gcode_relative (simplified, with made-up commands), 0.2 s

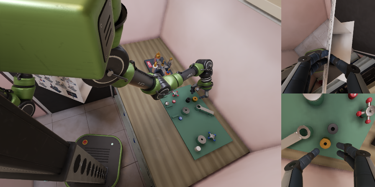R 370 -754 920, 0 0 -100, 71 71 0, 43, tips 0 -31 146, 12 29 147, -12 30 147. L 405 222 1072, -4 29 -96, 94 -32 -13, 0, tips 0 7 144, 12 -6 146, -12 -7 146. Base. Camera -175 -321 1671, 56 -4 -82, 5 -100 8

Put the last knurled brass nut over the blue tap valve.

T1 G91 G1 X-3.1 Y-0.3 Z-7.1 A-0.1 B-0.2 C-0.3 S43.2
